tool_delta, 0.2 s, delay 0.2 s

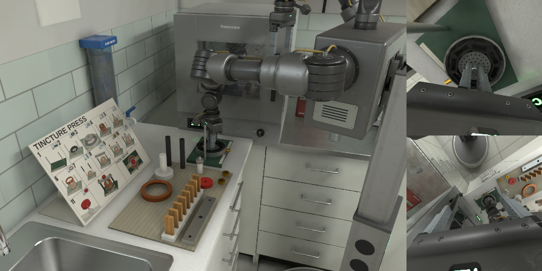R 271 264 1188, 0 100 0, -60 0 -80, 110. L 34 697 1265, 0 100 0, -46 0 89, 13. Base. Camera 1650, 0 46 89, 100 0 0

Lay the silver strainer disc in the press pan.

R500500500 L500499508500500500515 B500500500
